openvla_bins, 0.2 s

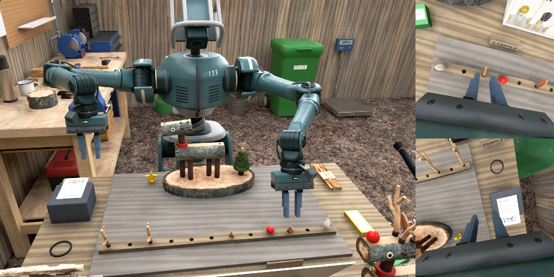R -355 49 978, 2 97 26, -99 5 -11, 30. L 243 214 929, 2 99 11, -99 4 -12, 23. Base. Camera 1556, 1 -89 -46

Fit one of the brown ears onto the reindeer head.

128 128 128 128 128 128 70 128 142 131 128 129 127 52 128 128 128
